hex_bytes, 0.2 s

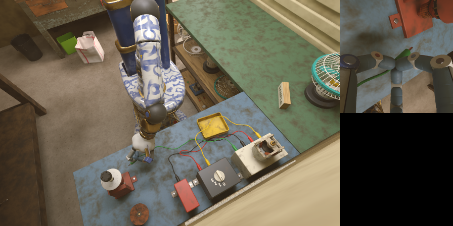R -183 723 208, -41 83 -37, -89 -27 37, 2, tips 0 -10 132, 6 4 131, -8 5 132. Base. Camera 775, -6 86 50, 100 7 0

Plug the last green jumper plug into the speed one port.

8687BB6169047A76C2FF9800800800800800800800800800800800800
